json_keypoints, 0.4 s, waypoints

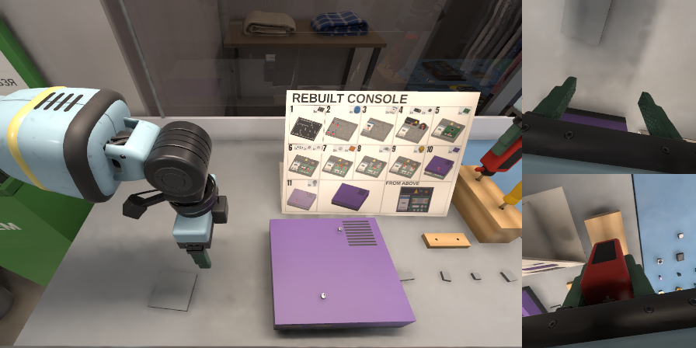R 555 -552 175, 0 0 -100, 0 -100 0, 42. L 374 100 111, 0 0 -100, 100 1 0, 85. Base. Head 0 47. Camera 162 0 521, 68 0 -74, 0 -100 0
{"right": {"points": [554.3, -552.9, 295.3, 554.8, -521.6, 175.4, 554.6, -583.4, 175.2]}, "left": {"points": [373.3, 99.5, 231.2, 426.3, 100.1, 111.4, 321.0, 99.2, 111.0]}, "base": [0.0, 0.0, 0.000], "head": [0.001, 0.829]}

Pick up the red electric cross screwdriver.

{"right": {"points": [554.5, -552.6, 358.3, 554.9, -527.3, 238.4, 554.8, -576.9, 238.2]}, "left": {"points": [373.2, 99.5, 231.3, 426.3, 100.2, 111.5, 321.0, 99.3, 111.2]}}
